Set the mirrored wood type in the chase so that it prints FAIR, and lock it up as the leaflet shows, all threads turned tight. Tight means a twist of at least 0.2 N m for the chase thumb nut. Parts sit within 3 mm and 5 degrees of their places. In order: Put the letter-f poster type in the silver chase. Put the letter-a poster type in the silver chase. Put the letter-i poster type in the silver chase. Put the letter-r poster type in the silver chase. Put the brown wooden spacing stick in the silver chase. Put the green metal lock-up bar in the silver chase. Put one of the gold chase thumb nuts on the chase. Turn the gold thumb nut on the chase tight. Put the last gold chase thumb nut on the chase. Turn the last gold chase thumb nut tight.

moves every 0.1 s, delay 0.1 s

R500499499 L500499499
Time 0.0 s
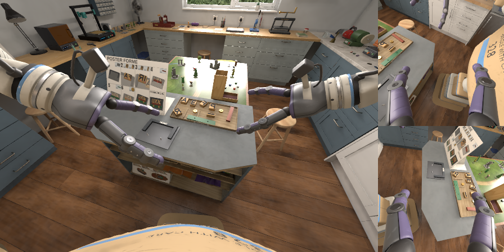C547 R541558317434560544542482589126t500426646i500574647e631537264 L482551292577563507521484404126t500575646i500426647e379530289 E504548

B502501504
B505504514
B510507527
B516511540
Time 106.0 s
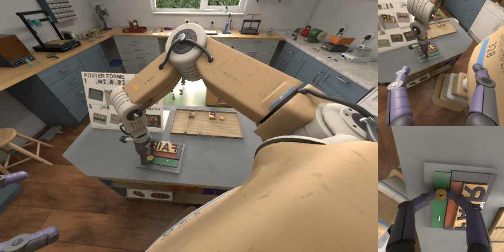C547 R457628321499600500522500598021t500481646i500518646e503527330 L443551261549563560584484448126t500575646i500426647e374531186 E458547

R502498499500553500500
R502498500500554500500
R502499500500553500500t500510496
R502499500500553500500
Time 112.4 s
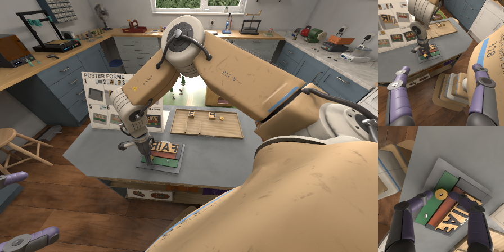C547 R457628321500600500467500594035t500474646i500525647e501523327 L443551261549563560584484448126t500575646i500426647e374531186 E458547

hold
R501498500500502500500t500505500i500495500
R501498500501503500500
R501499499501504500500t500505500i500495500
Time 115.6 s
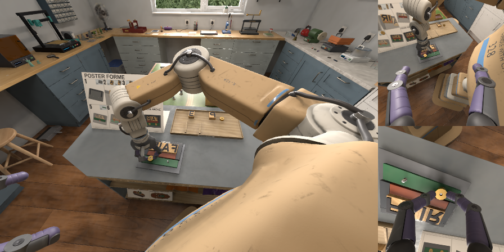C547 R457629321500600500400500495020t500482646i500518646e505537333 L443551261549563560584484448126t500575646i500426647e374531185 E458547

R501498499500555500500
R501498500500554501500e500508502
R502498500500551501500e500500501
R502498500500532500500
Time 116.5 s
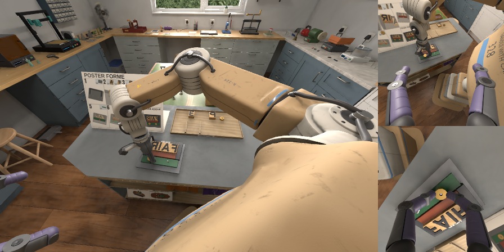C547 R457628321500600500441500581020t500481646i500518646e505538333 L443551261549563560584484448126t500575646i500426647e374531185 E458547

hold
R502497500
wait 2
R502498500500498500500t500507498i500490497
R502498500500493500500t500502499i500496499
R502497500500476500500t500499500i500501500
R502498500500457500500t500497500i500503500
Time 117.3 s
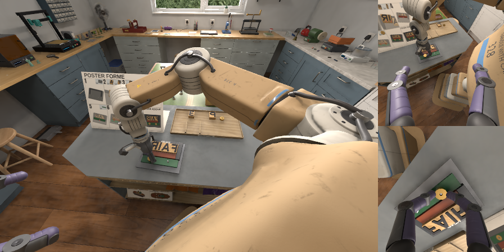C547 R457628321500600500437500578021t500481646i500519647e505537333 L443551261549563560584484448126t500575646i500426647e374531186 E458547

R501498499500448500500t500495500i500505500e496489496
R501499499500446500500t500495500i500505500
R501499500500445500500i500504500
R502499500500445500500i500502500e497489496
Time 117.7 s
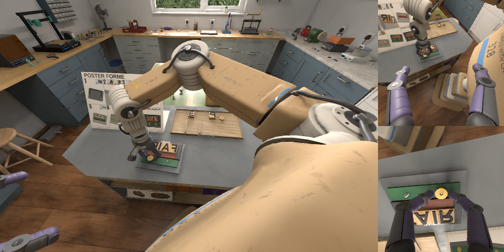C547 R457628321500600500402500520031t500476646i500523647e504533332 L443551261549563560584484448126t500575646i500426647e374531185 E458547

R502499500500447500500
R501498500500446500500
R501499499500445500500e496487493
R501498500500447500500
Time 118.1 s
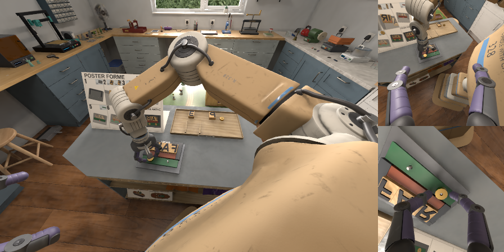C547 R457629322500600500418500443035t500474646i500525647e503529330 L443551261549563560584484448126t500575646i500426647e374531185 E458547

R502498500500447500500e498496497
R502498500499446500500e500503501
R502499500500446500500
R501499500500446500500e499500499
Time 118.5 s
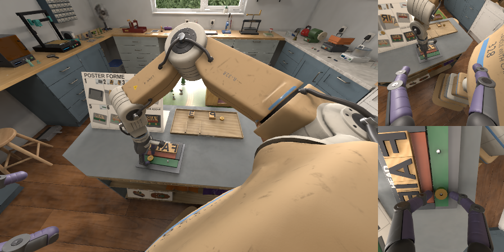C547 R457628322500600500483500401035t500474646i500525647e502526329 L443551261549563560584484448126t500575646i500426647e374531186 E458547

R501499499500446500500e499503500
R502499499500447500500
R502498500500447500500e499500499
R502499500500445500500e500504501
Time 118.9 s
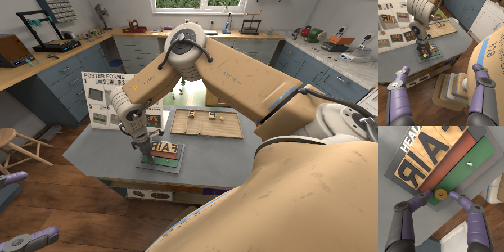C547 R457628321500600500558500419035t500474646i500525647e502525329 L443551261549563560584484448126t500575646i500426647e374531185 E458547

R502499500500445500500
R501499500500446501500e499500499
R501498500500446501500e500503501
R502499500500446500500e500503501
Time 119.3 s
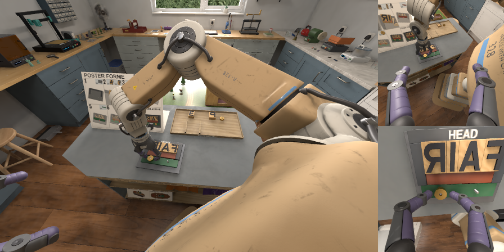C547 R457628321500600500599500485035t500474646i500525647e502525329 L443551261549563560584484448126t500575646i500426647e374531186 E458547

R502499500500446500500e499500499
R501499499500446500500e499501499
R501498500500446500500e499503500
R501499500500446500500
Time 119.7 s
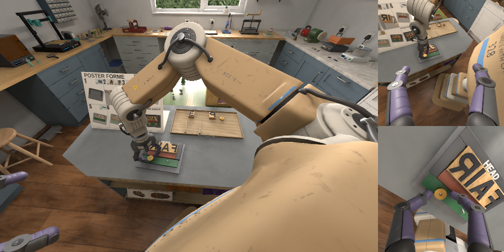C547 R457628321500600500580500561035t500474646i500525647e502526329 L443551261549563560584484448126t500575646i500426647e374531185 E458547

R502499500500445501500e499500499
R502499499500445501500
R502499500500447500500
R501498500500449500500
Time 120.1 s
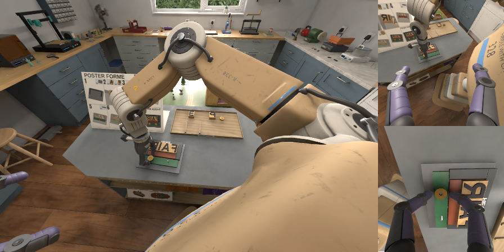C547 R457628321500600500513500599035t500474646i500525647e502525328 L443551261549563560584484448126t500575646i500426647e374531185 E458547

R501498500500467500500
hold
hold
hold
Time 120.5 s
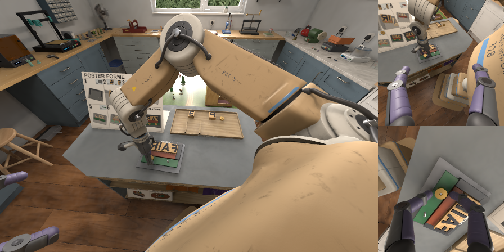C547 R457628322500600500464500593035t500474646i500525647e501522326 L443551261549563560584484448126t500575646i500426647e374531186 E458547

hold
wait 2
R501500499
hold
hold
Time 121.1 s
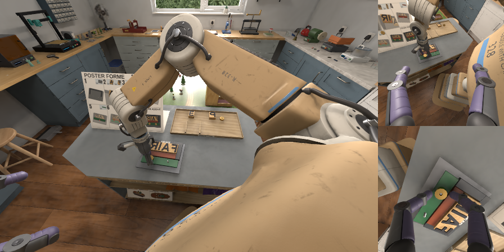C547 R457628321500600500465500594035t500474646i500525647e500522326 L443551261549563560584484448126t500575646i500426647e374531186 E458547

hold
R502499500500501500500t500505500i500494500
R502499500500503500500
R502499500500504501500t500505500
R502498500500508501500t500505500i500494500
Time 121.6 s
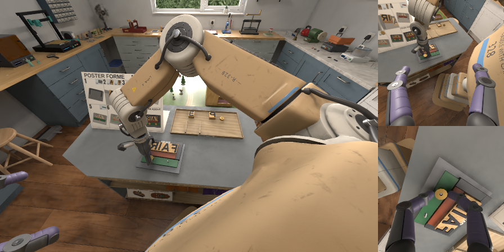C547 R457628321500600500467500595026t500478646i500521647e500523326 L443551261549563560584484448126t500575646i500426647e374531186 E458547

R502499500500524500500t500501500i500498500
R501499500500542500500t500504498i500493497
R501499500500551500500t500508497i500488495
R501499500500554500500t500510496i500486494
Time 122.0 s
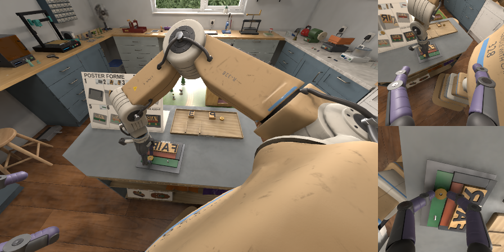C547 R457628322500600500511500599022t500480646i500518646e501524328 L443551261549563560584484448126t500575646i500426647e374531186 E458547

R501499500500554500500
R501498500500555500500
R501498500500555501500t500509497i500487496
R501499500500553501500
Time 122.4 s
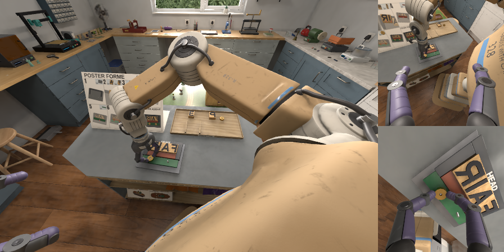C547 R457628322500600500579500562020t500481645i500518646e503530331 L443551261549563560584484448126t500575646i500426647e374531186 E458547

R502499500500553500500
R502498500500554499500
R501498500500554500500
R501499500500553500500e499504500
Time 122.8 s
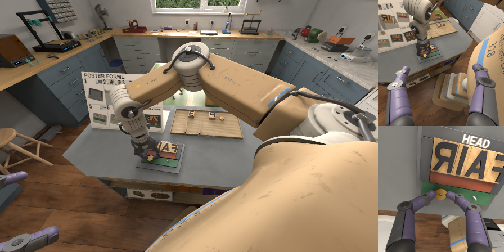C547 R457628321500600500599500488020t500481645i500518646e504535333 L443551261549563560584484448126t500575646i500426647e374531186 E458547

R502499500500554500500e498500500
R502498500500554500500e499498499
R502499500500553500500
R502499500500553500500e498499500
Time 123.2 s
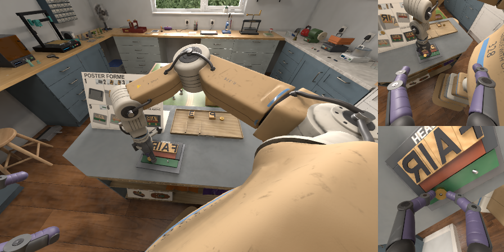C547 R457628321500600500562500421020t500481645i500518646e505535333 L443551261549563560584484448126t500575646i500426647e374531186 E458547

R502498500500555500500
R502498500500554500500e498498499
R502499500500554500500
R502499500500553500500e498499500
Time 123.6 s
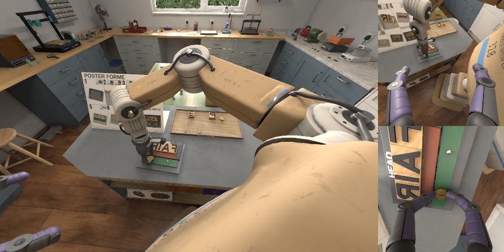C547 R457629322500600500487500401020t500482645i500518647e505536333 L443551261549563560584484448126t500575646i500426647e374531186 E458547

R502499500499554500500
R502499500500553500500e498499499
R502499500500553500500i500485494e498499499
R502498500500553500500e499500499
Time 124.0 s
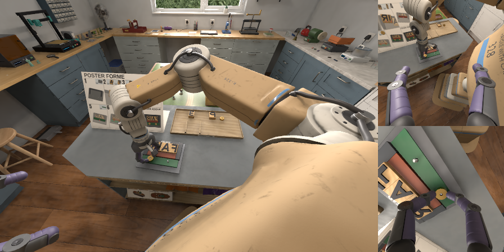C547 R457628321500600500421500439020t500482645i500518647e505536333 L443551261549563560584484448126t500575646i500426647e374531186 E458547

R502499500500555500500e498501500
R502499500500554500500e498501500
R502499500500554501500e500499500
R502499500500553501500
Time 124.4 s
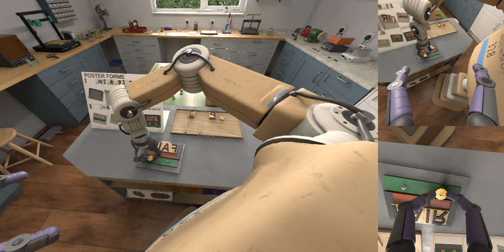C547 R457628322500600500401500514020t500482645i500518646e505536333 L443551261549563560584484448126t500575646i500426647e374531186 E458547

R502498500500555500500e500506500
R502499500499551500500
R501498500500533500500
hold
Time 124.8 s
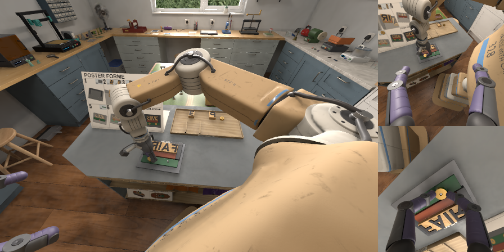C547 R457628322500600500436500577020t500482645i500518646e505538333 L443551261549563560584484448126t500575646i500426647e374531186 E458547

Rt500507498i500488496
Rt500504499i500493498
R502499500t500502500i500496499
R502499500500498501500t500501500i500498500
R502499500500493501500t500500499i500501500
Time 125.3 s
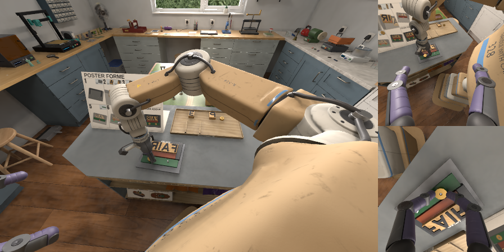C547 R457628322500600500439500579021t500480646i500518647e505539333 L443551261549563560584484448126t500575646i500426647e374531186 E458547

R502499500500475500500t500498499i500503499
R502499499500457500500t500495499i500505499
R501499499500447500500t500494500i500506499e496489495
R501499500500445500500t500496501i500505500
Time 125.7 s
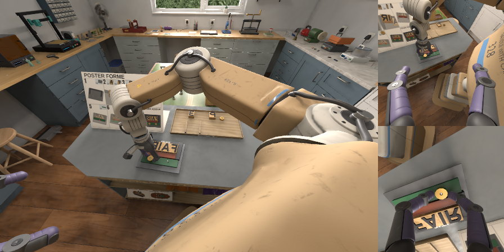C547 R457628321500600500411500546029t500477645i500522646e505537333 L443551261549563560584484448126t500575646i500426647e374531185 E458547

R501498500500444500500i500503501
R501498499500446500500i500501501e496487495
R501498499500445500500
R502499499500444500500i500499500
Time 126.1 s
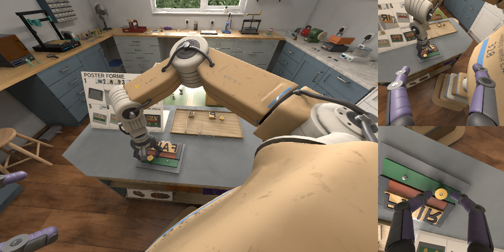C547 R457628321500600500406500467036t500474646i500526647e504532331 L443551261549563560584484448126t500575646i500426647e374530185 E458547

R502499500500445500500
R502499501500445500500
R502499500500445500500
R501498500500444500500e498495497
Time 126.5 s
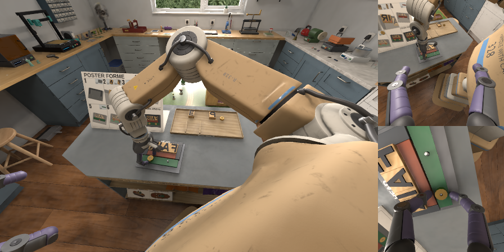C547 R457628322500600500460500408035t500474646i500526647e502527330 L443550261549563560584484448126t500575646i500426647e374530186 E458547

R502498500500446500500e499499499
R502499499500446500500e499502500
R502499500500445500500
R501499500500444500500e499500499
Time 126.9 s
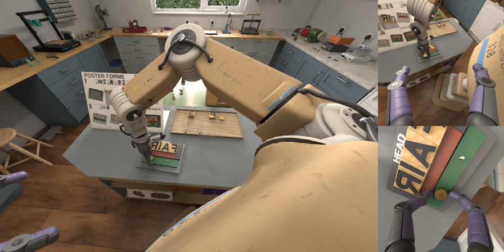C547 R457629321500600500538500408035t500474646i500526647e502526329 L443551261549563560584484448126t500575646i500426647e374531186 E458547

R501499499500445500500e500504501
R501499500500444500500
R501498500500444501500e500500500
R502498500500444501500e501504502
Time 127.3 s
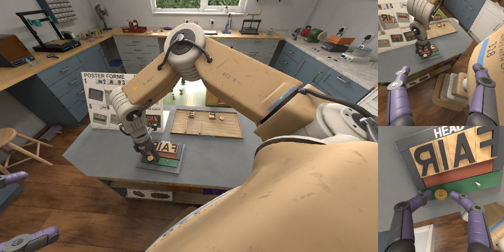C547 R457629321500600500594500465035t500474646i500526647e502526329 L443551261549563560584484448126t500575646i500426647e374531185 E458547

R502499500500446500500
R501499500500448500500e499503500
R501499499500467500500
hold
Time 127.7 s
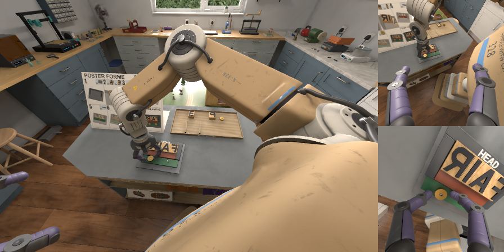C547 R457629322500600500592500538035t500474646i500526647e502526329 L443551261549563560584484448126t500575646i500426647e374531186 E458547

R502499500
hold
Rt500505500i500494500
R502499500500502500500
R502499500500503500500t500505500i500494500
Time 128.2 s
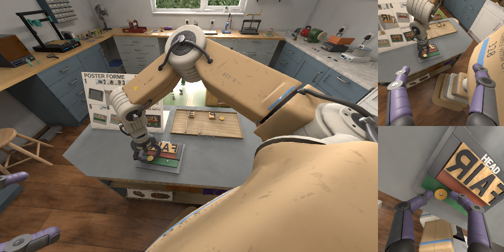C547 R457629321500600500591500542030t500477646i500523647e502527329 L443551261549563560584484448126t500575646i500426647e374531185 E458547

R502499500500504501500t500505500i500494500
R502499500500508501500t500501500i500494500
R502499500500524500500t500503499i500496498
R501499500500541500500t500507497i500491496
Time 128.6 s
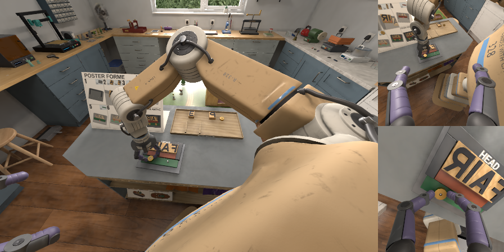C547 R457629322500600500595500532024t500479647i500519647e503527330 L443551261549563560584484448126t500575646i500426647e374531186 E458547

R501499499500550500500t500511496i500486494
R501499500500553500500
R502498500500552500500t500510497i500485495
R502498500500553500500
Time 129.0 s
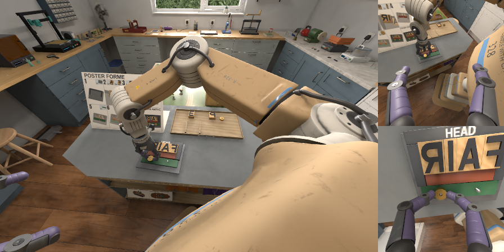C547 R457629321500600500592500460021t500481646i500518646e504532332 L443551261549563560584484448126t500575646i500426647e374531185 E458547

R501499500500552500500
R501499500500553500500
R502498500500553500500e499501500
R502499500500551500500
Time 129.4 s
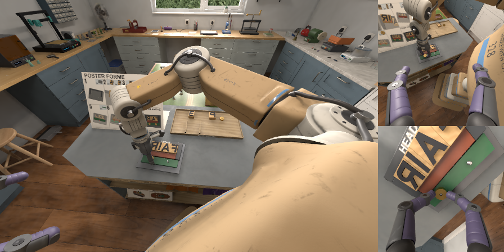C547 R457629321500600500539500408021t500481646i500518647e505537333 L443551261549563560584484448126t500575646i500426647e374531185 E458547

R502499500500552500500e498499500
R502498500500552500500e498499499
R502498500500552500500e498498499
R502499500500553500500
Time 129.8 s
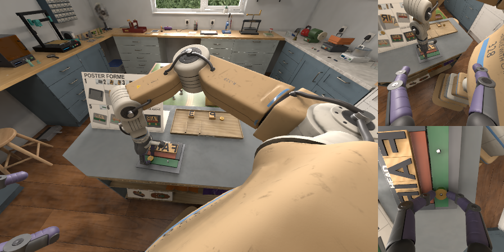C547 R457629322500600501464500407021t500481646i500519647e505536333 L443551261549563560584484448126t500575646i500426647e374531186 E458547

R502499500500552500500e498500499
R502499500500552501500
R502498500500552501500e500500501
R502499500499552500500e498497500
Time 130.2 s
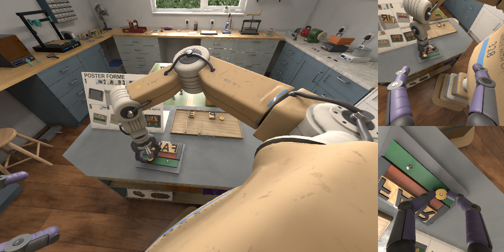C547 R457629321500600501409500458021t500481646i500519647e505537333 L443551261549563560584484448126t500575646i500426647e374531186 E458547

R502499500500552500500e498499498
R502498500500552500500e499500499
R502498500500553500500e499501499
R502499500500550500500
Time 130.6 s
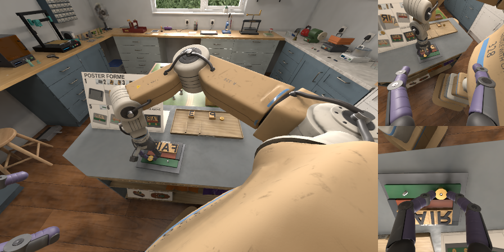C547 R457629321500600500405500532021t500481646i500519647e505536333 L443551261549563560584484448126t500575646i500426647e374531186 E458547

R502498500500530501500
R502499500500511501500
Rt500507497i500487495
Ri500488496
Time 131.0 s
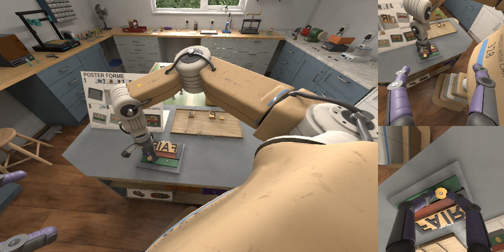C547 R457628322500600500424499565021t500481646i500518647e505537333 L443550261549563560584484448126t500575646i500426647e374530185 E458547

Rt500505498i500491496
R501498499500499500500t500502500i500497499
R501498498500494500500t500499500i500501500
R501498499500479500500t500497500i500503500
R501499499500464500500t500495500i500505500e497493496
